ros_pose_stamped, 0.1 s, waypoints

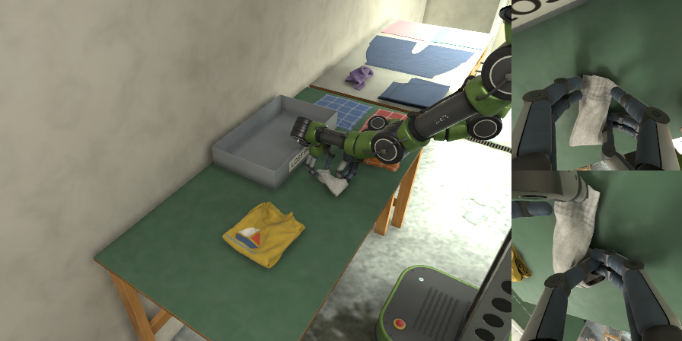R 514 56 16, 15 41 -90, -31 -84 -44, 0, tips 0 -4 144, 12 1 146, -12 2 144. L 603 59 33, -4 -10 -99, -40 -91 10, 41, tips 0 29 145, 12 -28 146, -12 -28 147. Base. Camera 53 1164 1004, 49 -61 -62, -80 -59 -4
right_pose: {position: {x: 0.5140, y: 0.0558, z: 0.0163}, orientation: {x: -0.959, y: 0.170, z: -0.040, w: 0.222}}
right_gripper: {position: 0.0000}
right_thumb: {thumb_x: 0.0000, thumb_y: -0.0041, thumb_z: 0.1441}
right_index: {index_x: 0.0115, index_y: 0.0007, index_z: 0.1457}
right_middle: {middle_x: -0.0115, middle_y: 0.0016, middle_z: 0.1444}
left_pose: {position: {x: 0.6035, y: 0.0587, z: 0.0329}, orientation: {x: 0.977, y: -0.207, z: -0.010, w: 0.051}}
left_gripper: {position: 0.0406}
left_thumb: {thumb_x: 0.0000, thumb_y: 0.0294, thumb_z: 0.1452}
left_index: {index_x: 0.0115, index_y: -0.0283, index_z: 0.1464}
left_middle: {middle_x: -0.0115, middle_y: -0.0282, middle_z: 0.1470}
base: {forward: 0.0000, left: 0.0000, turn_left: 0.000}

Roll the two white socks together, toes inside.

right_pose: {position: {x: 0.5132, y: 0.0555, z: 0.0136}, orientation: {x: -0.960, y: 0.167, z: -0.041, w: 0.222}}
right_thumb: {thumb_x: 0.0000, thumb_y: 0.0043, thumb_z: 0.1399}
right_index: {index_x: 0.0115, index_y: -0.0064, index_z: 0.1423}
right_middle: {middle_x: -0.0115, middle_y: -0.0021, middle_z: 0.1429}
left_pose: {position: {x: 0.5957, y: 0.0766, z: 0.0670}, orientation: {x: 0.994, y: -0.094, z: -0.005, w: 0.061}}
left_gripper: {position: 0.0413}
left_thumb: {thumb_x: 0.0000, thumb_y: 0.0296, thumb_z: 0.1450}
left_index: {index_x: 0.0115, index_y: -0.0281, index_z: 0.1472}
left_middle: {middle_x: -0.0115, middle_y: -0.0285, middle_z: 0.1471}
